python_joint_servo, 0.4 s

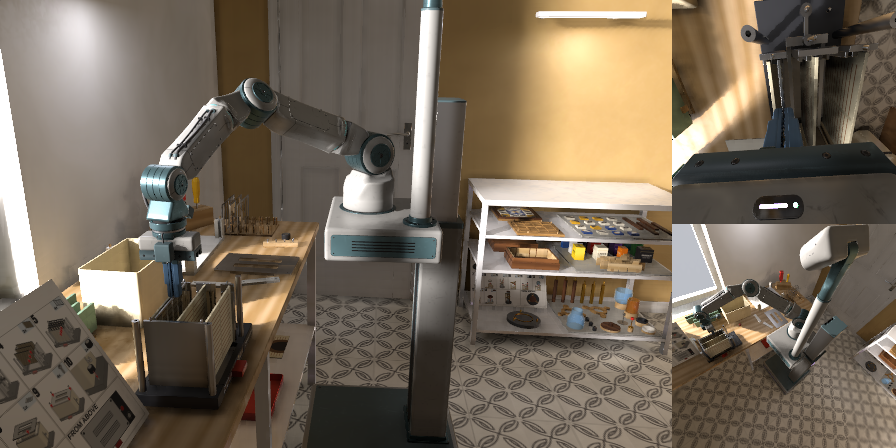R joints -32 63 41 67 -40 64 -16, 454 515 178, -1 0 -100, -100 0 1, 2. Torso joints 598. Base. Camera 74 1491 623, 5 -96 -29, -100 -6 1
arm.servo_j([-0.557, 1.107, 0.718, 1.172, -0.704, 1.111, -0.272])
arm.gripper.move(0.002)
torso.move(0.598)
base.move(0.000, 0.000, 0.000)

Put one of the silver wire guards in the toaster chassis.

arm.servo_j([-0.557, 1.107, 0.718, 1.169, -0.703, 1.113, -0.274])
arm.gripper.move(0.015)
